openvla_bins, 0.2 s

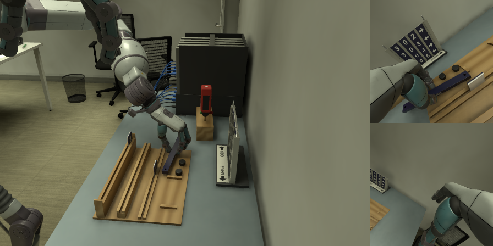R -170 -104 395, 0 88 47, 100 4 -7, 119, tips 21 -14 152, 30 130 154, 6 130 155. L -42 97 1116, 5 88 47, -98 -5 19, 18, tips 21 -39 153, 30 -76 155, 5 -77 154. Base. Camera 1433, 0 -88 -47

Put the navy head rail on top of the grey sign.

128 128 128 128 128 128 255 128 128 128 128 128 128 128 128 128 128 124 126 128 128 128 6 128 128 128 128 128 128 128 128 128 128 128 128
